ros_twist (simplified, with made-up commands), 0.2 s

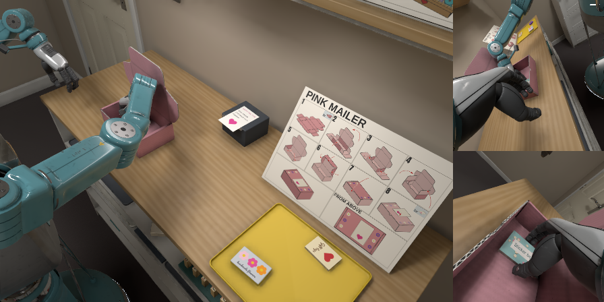R 532 161 838, 0 0 -100, 3 100 0, 63, tips 15 6 124, 21 84 126, 4 85 125. L 399 321 973, 0 0 -100, -38 93 0, 39, tips 15 -20 125, 21 -74 125, 4 -74 125. Base. Camera 134 -737 1630, 48 51 -71, 73 -69 0

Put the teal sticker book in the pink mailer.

right_twist: {linear: {x: 0.000, y: -0.001, z: 0.014}, angular: {x: 0.00, y: 0.00, z: 0.00}}
right_gripper: {position: 0.065}
right_thumb: {thumb_x: 0.000, thumb_y: 0.000, thumb_z: 0.000}
right_index: {index_x: 0.000, index_y: 0.005, index_z: -0.003}
right_middle: {middle_x: 0.000, middle_y: 0.000, middle_z: 0.000}
left_twist: {linear: {x: 0.000, y: 0.000, z: 0.000}, angular: {x: 0.00, y: 0.00, z: 0.00}}
left_gripper: {position: 0.039}
left_thumb: {thumb_x: 0.000, thumb_y: 0.000, thumb_z: 0.000}
left_index: {index_x: 0.000, index_y: 0.000, index_z: 0.000}
left_middle: {middle_x: 0.000, middle_y: 0.000, middle_z: 0.000}
cmd_vel: {linear: {x: 0.000, y: 0.000}, angular: {z: 0.00}}
